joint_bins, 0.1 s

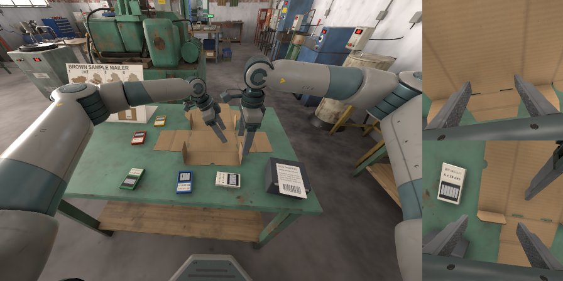R joints 99 32 -87 112 -80 94 -10, 537 -117 98, 0 0 -100, 100 1 0, 96. L joints 93 21 -95 86 106 -61 -29, 658 -51 38, 0 -47 -88, 100 -1 1, 84. Torso joints 552. Base. Head 1 43. Camera 139 1 482, 73 1 -69, 2 -100 0

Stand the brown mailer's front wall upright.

124 129 126 130 123 125 128 190 126 128 127 128 126 130 128 168 128 128 128 128 128 128
